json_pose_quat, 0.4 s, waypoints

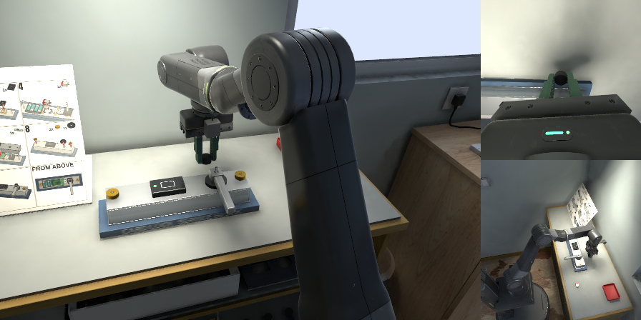R 654 72 80, -1 0 -100, 12 -99 0, 25. Base. Camera -51 255 587, 76 -29 -58, -31 -95 7
{"arm": {"position": [0.654, 0.072, 0.080], "rotation": [0.001, 0.998, 0.058, -0.006], "gripper": 0.025}, "base": [0.000, 0.000, 0.000]}

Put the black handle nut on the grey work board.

{"arm": {"position": [0.667, 0.071, 0.029], "rotation": [-0.001, 1.000, -0.002, 0.000], "gripper": 0.000}}
